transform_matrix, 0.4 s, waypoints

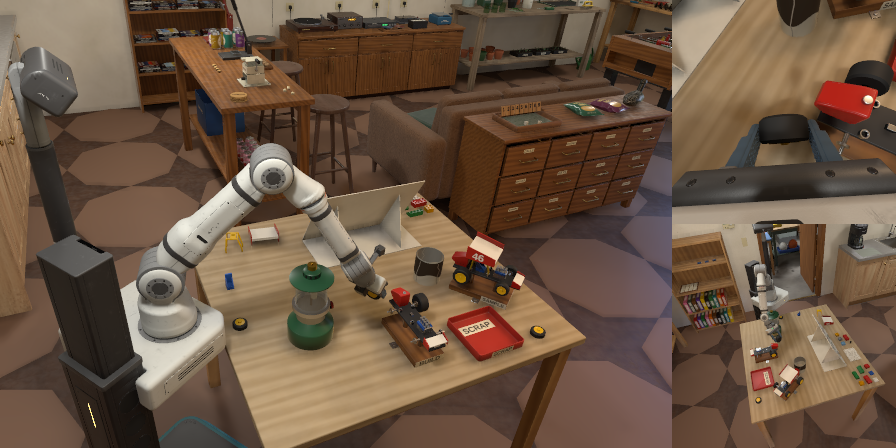R 531 -375 113, 60 0 -80, -5 -100 -3, 55. Base. Camera -616 -899 1148, 73 43 -54, 53 -85 5
matrix: 0.798 -0.048 0.601 0.531 -0.058 -0.998 -0.003 -0.375 0.600 -0.032 -0.800 0.113; gripper: 0.055
base: 0.000 0.000 0.000

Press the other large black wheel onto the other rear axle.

matrix: 0.741 -0.301 0.600 0.476 -0.362 -0.932 -0.020 -0.406 0.566 -0.203 -0.799 0.103; gripper: 0.045
